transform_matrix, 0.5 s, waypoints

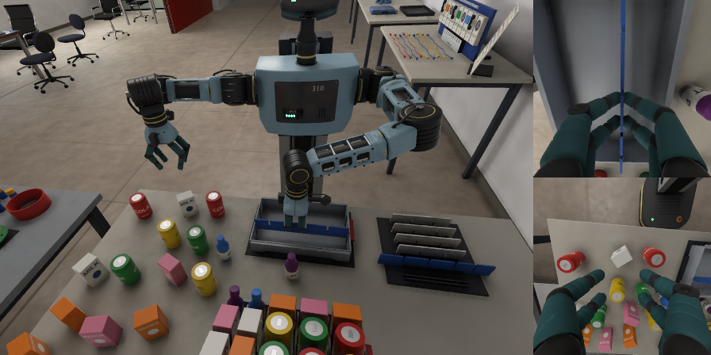R 330 -400 230, 0 0 -100, 0 100 0, 45, tips 19 -30 131, 19 31 131, -19 31 131, -19 -31 131. L 424 -30 69, -2 0 -100, 100 -9 -2, 0, tips 19 7 130, 19 -7 130, -19 -7 131, -19 7 130. Base. Camera 937 -33 703, -75 -11 -66, -9 99 -6
right matrix: -1.000 0.000 -0.002 0.330 0.000 1.000 0.001 -0.400 0.002 0.001 -1.000 0.230; gripper: 0.045; thumb: 0.019 -0.030 0.131; index: 0.019 0.031 0.131; middle: -0.019 0.031 0.131; ring: -0.019 -0.031 0.131
left matrix: 0.088 0.996 -0.016 0.424 0.996 -0.088 -0.005 -0.030 -0.006 -0.016 -1.000 0.069; gripper: 0.000; thumb: 0.019 0.007 0.130; index: 0.019 -0.007 0.130; middle: -0.019 -0.007 0.131; ring: -0.019 0.007 0.130
base: 0.000 0.000 0.000

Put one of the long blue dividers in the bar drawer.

right matrix: -1.000 0.000 -0.001 0.331 0.000 1.000 -0.001 -0.399 0.001 -0.001 -1.000 0.230
left matrix: 0.088 0.996 -0.018 0.424 0.996 -0.088 -0.004 -0.030 -0.005 -0.017 -1.000 0.045; thumb: 0.019 -0.013 0.118; index: 0.019 0.023 0.109; middle: -0.019 0.024 0.109; ring: -0.019 -0.024 0.109
